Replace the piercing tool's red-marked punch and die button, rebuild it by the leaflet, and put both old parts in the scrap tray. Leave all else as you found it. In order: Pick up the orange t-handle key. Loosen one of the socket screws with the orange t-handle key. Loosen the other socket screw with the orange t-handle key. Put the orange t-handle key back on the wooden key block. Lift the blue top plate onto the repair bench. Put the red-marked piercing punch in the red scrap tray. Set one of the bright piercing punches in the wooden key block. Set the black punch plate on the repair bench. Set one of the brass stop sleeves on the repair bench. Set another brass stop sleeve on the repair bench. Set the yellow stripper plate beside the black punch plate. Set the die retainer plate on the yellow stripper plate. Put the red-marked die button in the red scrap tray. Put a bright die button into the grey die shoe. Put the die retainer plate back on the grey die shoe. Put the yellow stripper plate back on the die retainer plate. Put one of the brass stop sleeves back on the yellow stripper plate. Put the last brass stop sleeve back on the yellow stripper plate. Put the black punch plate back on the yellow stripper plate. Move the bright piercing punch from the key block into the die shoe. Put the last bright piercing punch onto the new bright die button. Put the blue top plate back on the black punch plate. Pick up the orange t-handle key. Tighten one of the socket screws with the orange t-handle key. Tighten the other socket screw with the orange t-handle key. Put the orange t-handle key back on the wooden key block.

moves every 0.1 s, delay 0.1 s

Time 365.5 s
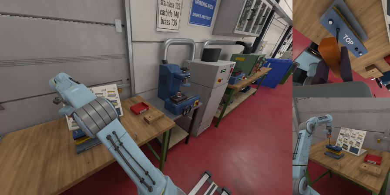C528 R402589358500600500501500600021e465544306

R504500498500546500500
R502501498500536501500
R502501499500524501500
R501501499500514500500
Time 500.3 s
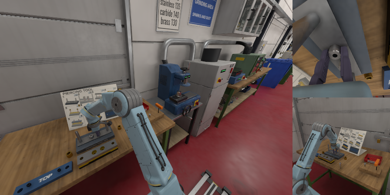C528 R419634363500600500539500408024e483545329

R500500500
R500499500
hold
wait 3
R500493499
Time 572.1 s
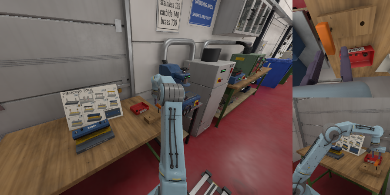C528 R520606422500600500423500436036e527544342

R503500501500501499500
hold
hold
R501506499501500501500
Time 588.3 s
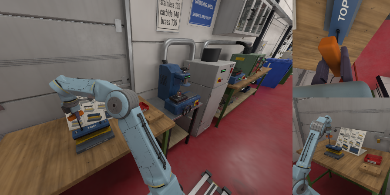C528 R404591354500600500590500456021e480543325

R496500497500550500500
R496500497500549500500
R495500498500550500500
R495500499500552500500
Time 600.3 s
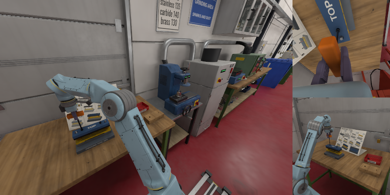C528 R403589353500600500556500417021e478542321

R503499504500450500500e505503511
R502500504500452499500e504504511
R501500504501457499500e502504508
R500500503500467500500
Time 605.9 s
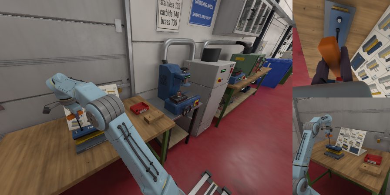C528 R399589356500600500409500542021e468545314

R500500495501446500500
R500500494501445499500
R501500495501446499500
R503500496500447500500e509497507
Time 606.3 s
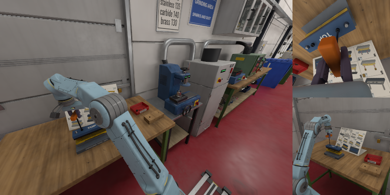C528 R399589354500600500408500461021e470544316

R504499497500448500500e510497508
R504500497500449499500
R504500497501448499500
R505500499501447500500
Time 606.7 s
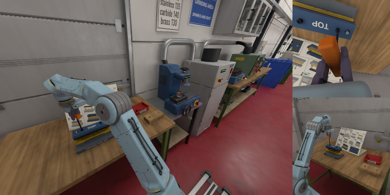C528 R400589353501600500462500407021e474543318

R505499500500448500500
R505500501500448500500
R505500502500449500500
R505499503500450500500
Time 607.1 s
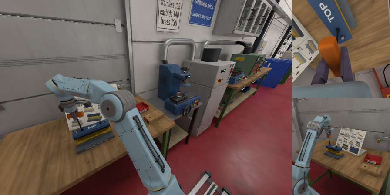C528 R402589353500600500530500405021e477543321

R503500503500451499500
R502500504501451499500
R502500504500453500500e505504510
R502500504500457500500e505504510
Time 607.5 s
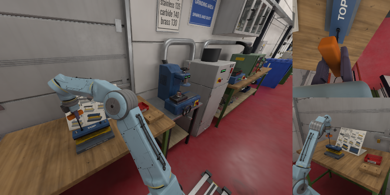C528 R404589355500600500592500460021e479543324

R501501504500466500500
R500501501500478500500
R500502501500488500500
R500504501
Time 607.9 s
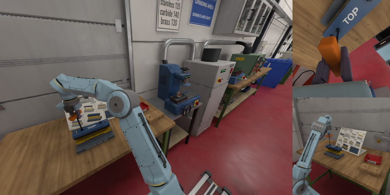C528 R404590356500600500600500503021e481544327

R500504500500499500500
R500504500
R500503500
hold
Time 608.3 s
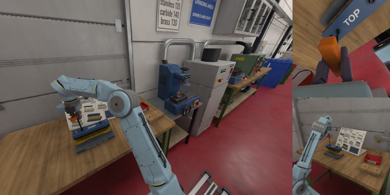C528 R404591356500600500600500506021e481545327

hold
R500500499500511500500
R500500498500523500500
R499500497500535500500
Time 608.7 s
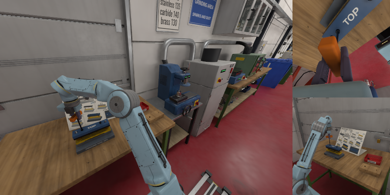C528 R404591355500600500600500494021e481544327

R498500496500544500500
R498500496500548500500
R497500496500549500500
R496500497500550500500
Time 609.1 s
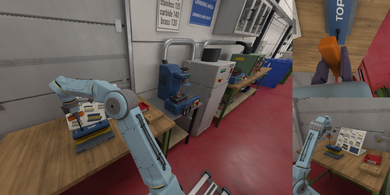C528 R404591354500600500575500434021e479543324

R496500497500552500500
R495500498500551501500
R495500499500551501500e495501496
R495500500500550500500e494502497
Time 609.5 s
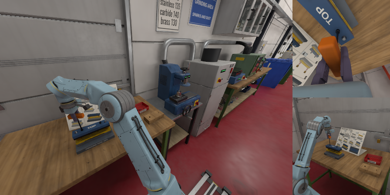C528 R402592353500600500507500400021e477543320

R495500501500552501500
R495500502500553501500
R495500503500553501500
R496500504500552501500
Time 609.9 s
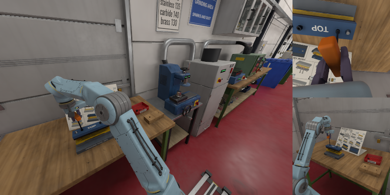C528 R400592353500600500434500425021e474543318

R497500504500554501500
R498500505500554501500
R499500505500553501500
R500500505500553501500
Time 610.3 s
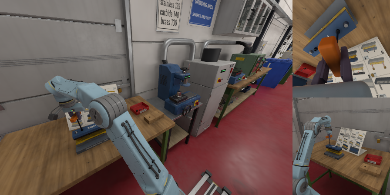C528 R399592355500600500400500496021e470544316

R501500505500553501500
R502500505500554501500
R503500504500553501500
R503500503500552501500
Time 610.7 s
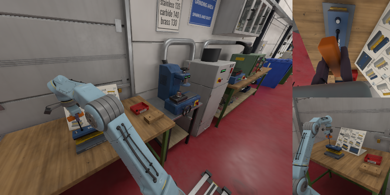C528 R399592357500600500429500570021e468545313

R504500503500552501500
R504500502500550501500e501497495
R504500501500542501500
R503500500500531501500
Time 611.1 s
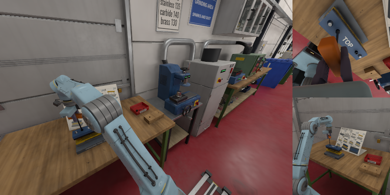C528 R401592358500600500494500600021e467544311

R501500500501521500500
hold
R500500500
hold
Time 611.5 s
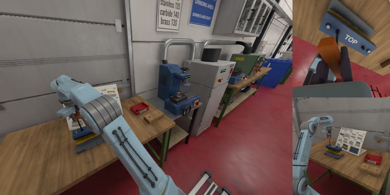C528 R402592358500600500516500599021e467544309

hold
R499499500501496500500
R499499500501490500500
R499499500500491500500
hold
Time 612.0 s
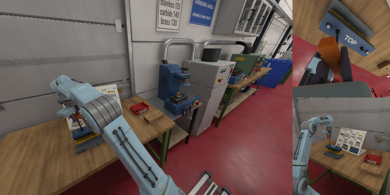C528 R402592358500600501509499600021e468543309

hold
hold
R500493500500499500500
R500486500500498500500
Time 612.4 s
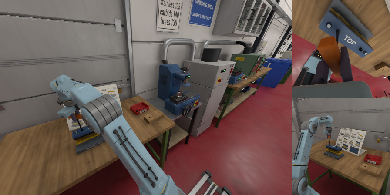C528 R401592358500600500506500600021e468544310

R501482501500494500500
R502482502500487499500
R502487503500473499500
R502492503500461500500
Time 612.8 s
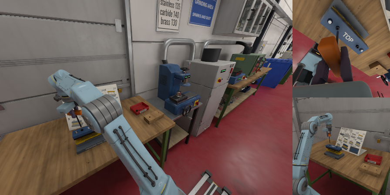C528 R402585359500600500495500600021e467544311

R505497504500454500500
R507499504500451499500
R508500504501450499500
R510500505500449499500
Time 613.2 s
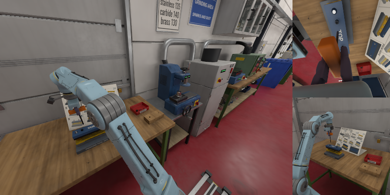C528 R404583360500600500434500576021e470544314

R513499505500449499500
R514500505500448500500
R515500505500449500500
R516500505501450499500
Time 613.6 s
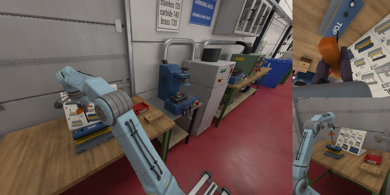C528 R409583363500600500400500507021e476541316

R516500505501450499500
R516499505500449499500e518495507
R516499505500449499500e518495507
R516500505500450500500
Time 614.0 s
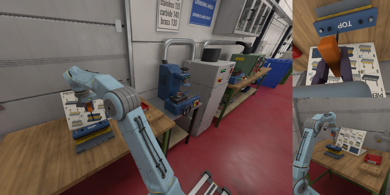C528 R415583365500600500417500443021e483539319

R514500504500451500500
R513500505500451500500
R511500504500451500500
R509499503501450500500
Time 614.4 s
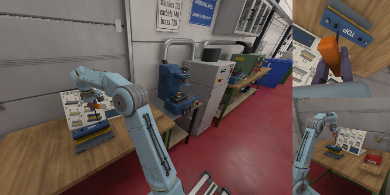C528 R422583367500600500488500401021e489537321

R507500503501450499500
R505500503500454499500
R504500503500461500500
R502500502500473500500
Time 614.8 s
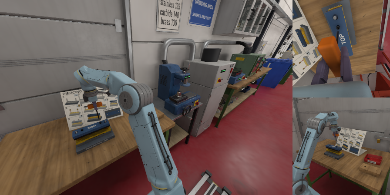C528 R425583369501600500558500418021e493537323

R501499501500484500500
R500502500500492500500
R501503500
R500503500
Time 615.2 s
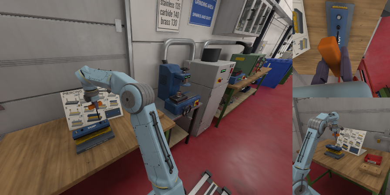C528 R426583369500600500579500438021e494537324

R500503500
R500502500
hold
hold
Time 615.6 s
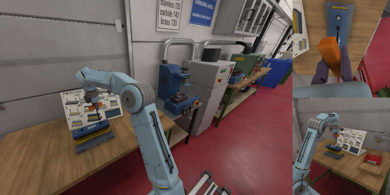C528 R426584369500600500579500438021e494537324

R500507500
R501514500500501500500
R501515501
R500512500
